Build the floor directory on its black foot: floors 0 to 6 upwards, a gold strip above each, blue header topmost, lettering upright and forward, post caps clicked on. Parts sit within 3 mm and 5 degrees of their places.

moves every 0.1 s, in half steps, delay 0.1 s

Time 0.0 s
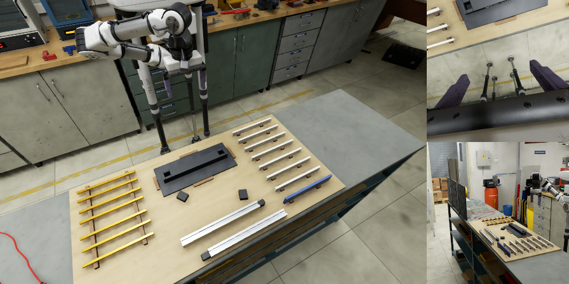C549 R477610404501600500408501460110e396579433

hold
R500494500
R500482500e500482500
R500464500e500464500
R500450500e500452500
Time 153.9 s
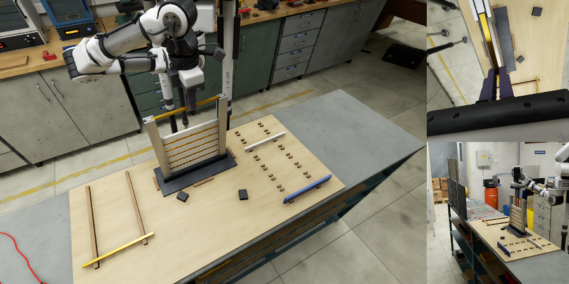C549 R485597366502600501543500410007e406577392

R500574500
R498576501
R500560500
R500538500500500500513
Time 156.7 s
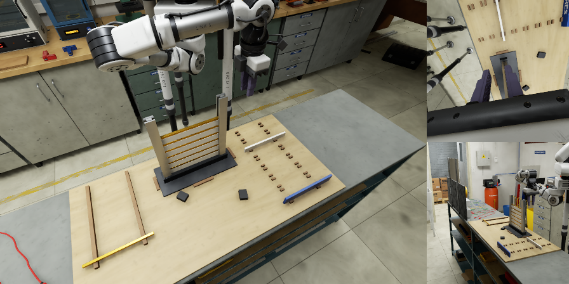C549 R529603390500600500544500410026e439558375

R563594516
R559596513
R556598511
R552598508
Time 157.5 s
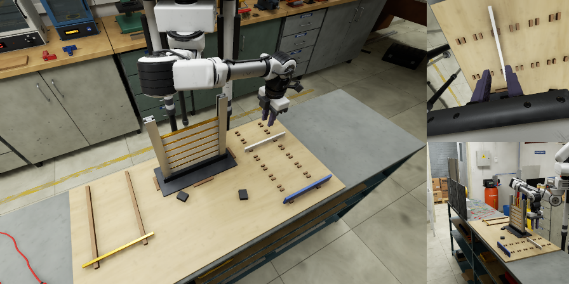C549 R552642395500600501544501410026e467568361

R529566503
R514534501
R504510500
hold
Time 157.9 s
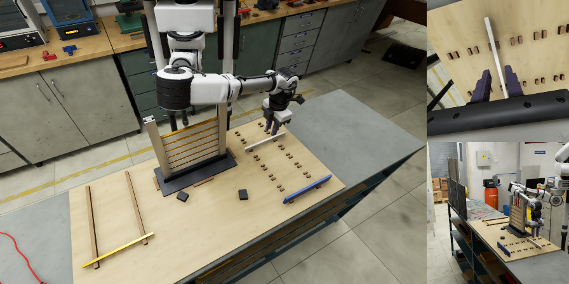C549 R557653396500600501544500410026e476575358

hold
Re501480506
Re507450517
Re511430526
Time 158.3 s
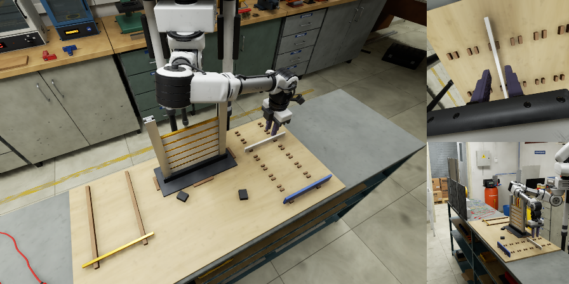C549 R557653396501600501543500410026e476574359

Re514424531
Re516426534
Re518430538
Re514448531
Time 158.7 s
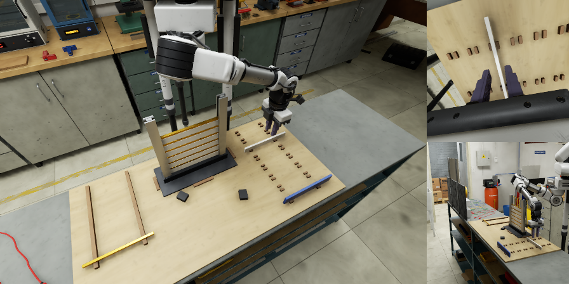C549 R557653396500600500543500410026e479559365

hold
hold
hold
R500510500
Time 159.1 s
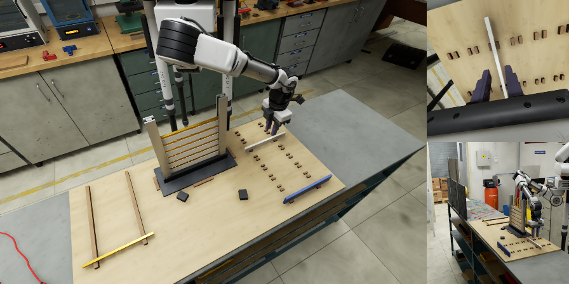C549 R557653396501600501544500410026e481552369

R500532500
R500554500501500502500
R500562500
R500554500
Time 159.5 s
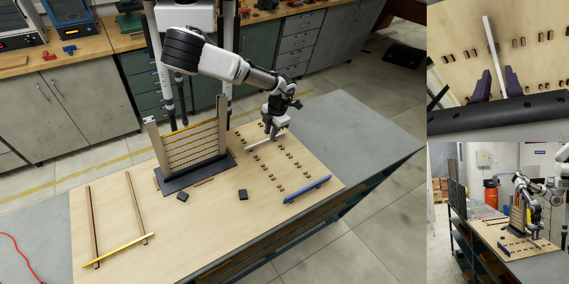C549 R557661396500600501543501410026e483556367

R498538501
R498524501500500500474
hold
R500504500
